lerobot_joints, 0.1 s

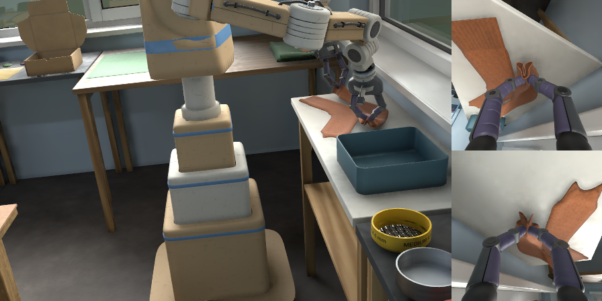R joints 75 34 -86 78 -60 -5 -22, 486 -196 382, 18 33 -93, -88 47 0, 0, tips 0 -8 145, 0 8 145. L joints 77 26 -91 78 -58 -6 -14, 483 138 384, 18 -33 -93, 88 47 0, 1, tips 0 9 145, 0 -8 145. Torso joints 491. Base. Camera 70 -1584 922, 0 92 -40, 99 -4 -10
{"right_j1.pos": 74.6, "right_j2.pos": 33.8, "right_j3.pos": -86.4, "right_j4.pos": 78.3, "right_j5.pos": -60.4, "right_j6.pos": -4.9, "right_j7.pos": -22.2, "right_grip.pos": 0, "right_thumb_x.pos": 0.0, "right_thumb_y.pos": -8.3, "right_thumb_z.pos": 144.9, "right_index_x.pos": 0.0, "right_index_y.pos": 8.4, "right_index_z.pos": 145.2, "left_j1.pos": 77.3, "left_j2.pos": 26.1, "left_j3.pos": -91.1, "left_j4.pos": 78.2, "left_j5.pos": -58.1, "left_j6.pos": -6.3, "left_j7.pos": -14.2, "left_grip.pos": 1, "left_thumb_x.pos": 0.0, "left_thumb_y.pos": 9.2, "left_thumb_z.pos": 145.3, "left_index_x.pos": 0.0, "left_index_y.pos": -8.3, "left_index_z.pos": 145.1, "t1.pos": 490.8, "forward.pos": 0.0, "left.pos": 0.0, "turn_left.pos": 0.0}

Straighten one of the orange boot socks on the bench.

{"right_j1.pos": 74.7, "right_j2.pos": 38.6, "right_j3.pos": -86.5, "right_j4.pos": 92.3, "right_j5.pos": -61.5, "right_j6.pos": -8.8, "right_j7.pos": -13.9, "right_grip.pos": 0, "right_thumb_x.pos": 0.0, "right_thumb_y.pos": -0.3, "right_thumb_z.pos": 141.3, "right_index_x.pos": 0.0, "right_index_y.pos": -3.6, "right_index_z.pos": 139.6, "left_j1.pos": 76.4, "left_j2.pos": 32.0, "left_j3.pos": -89.5, "left_j4.pos": 92.3, "left_j5.pos": -60.4, "left_j6.pos": -10.9, "left_j7.pos": -7.4, "left_grip.pos": 0, "left_thumb_x.pos": 0.0, "left_thumb_y.pos": 0.7, "left_thumb_z.pos": 141.8, "left_index_x.pos": 0.0, "left_index_y.pos": 3.2, "left_index_z.pos": 140.5, "t1.pos": 490.0, "forward.pos": 0.3, "left.pos": 0.0, "turn_left.pos": 0.0}
